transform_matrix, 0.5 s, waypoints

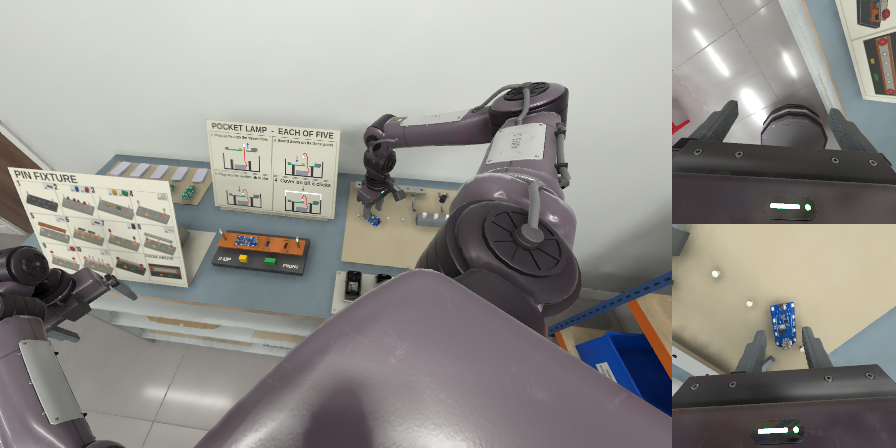R 368 -555 49, -1 -3 -100, 13 99 -3, 43. L 621 128 107, 0 0 -100, 0 -100 0, 110. Base. Head -49 52. Camera 104 -61 680, 40 -47 -79, -76 -65 0
right matrix: -0.991 0.135 -0.012 0.368 0.135 0.990 -0.027 -0.555 0.008 -0.028 -1.000 0.049; gripper: 0.043
left matrix: 1.000 0.000 -0.002 0.621 0.000 -1.000 0.002 0.128 -0.002 -0.002 -1.000 0.107; gripper: 0.110
base: 0.000 0.000 0.000
head: -0.864 0.903

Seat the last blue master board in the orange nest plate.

right matrix: -0.991 0.135 -0.010 0.367 0.136 0.991 -0.016 -0.555 0.007 -0.018 -1.000 0.018
left matrix: 1.000 0.000 -0.001 0.621 0.000 -1.000 0.001 0.128 -0.001 -0.001 -1.000 0.107
